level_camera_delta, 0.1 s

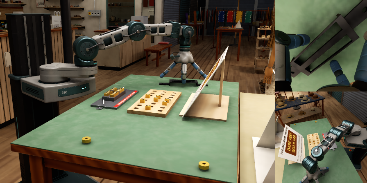R 259 365 1584, 0 100 0, 11 0 99, 67, tips 0 -44 157, 123 0 139, 0 42 157, -123 0 139. Base. Camera 400, 0 27 96, 100 0 0

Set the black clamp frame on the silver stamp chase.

R500507500500500500494t500504501i501500499m500497501r499500499 B500500500
